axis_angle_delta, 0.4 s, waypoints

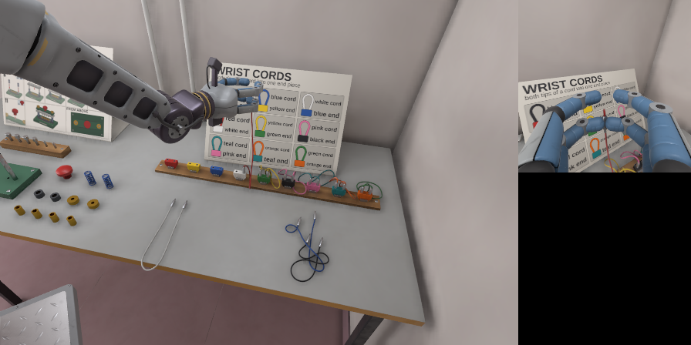R 917 327 284, 91 39 -17, 40 -91 8, 15, tips 19 -11 141, 18 20 144, -18 8 130, -18 -8 131. Camera 601 -259 622, 38 63 -67, 87 -49 3

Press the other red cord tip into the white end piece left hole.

position: 1.1 2.8 -8.8; rotation: 0.67 -0.68 -0.29 15.3; gripper: 1.6; thumb: 0.0 0.1 0.0; index: 0.0 0.0 0.0; middle: 0.0 -2.7 -2.2; ring: 0.0 2.6 -2.2
